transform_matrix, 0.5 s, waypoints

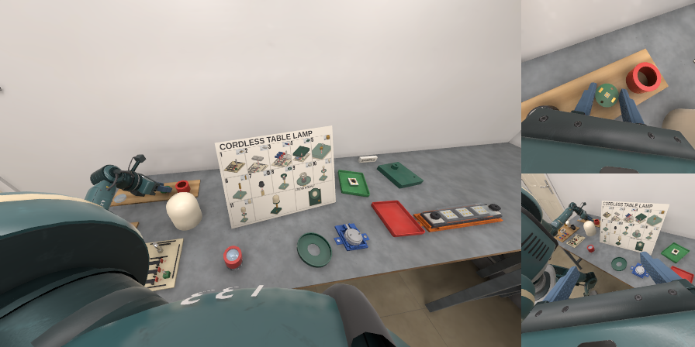R 288 -244 396, 28 84 -47, 96 -29 6, 110. L 397 600 33, 62 -7 -78, -11 -99 0, 41. Base. Head 24 42. Camera 106 34 557, 68 30 -67, 41 -91 0
right matrix: 0.089 0.955 0.282 0.288 0.467 -0.290 0.835 -0.244 0.880 0.057 -0.472 0.396; gripper: 0.110
left matrix: 0.780 -0.105 0.617 0.397 -0.080 -0.994 -0.068 0.600 0.621 0.004 -0.784 0.033; gripper: 0.041
base: 0.000 0.000 0.000
head: 0.419 0.733

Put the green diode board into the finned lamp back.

right matrix: 0.089 0.955 0.282 0.288 0.467 -0.290 0.835 -0.244 0.880 0.057 -0.472 0.395
left matrix: 0.839 -0.041 0.543 0.438 -0.147 -0.977 0.152 0.565 0.525 -0.207 -0.826 0.206; gripper: 0.037
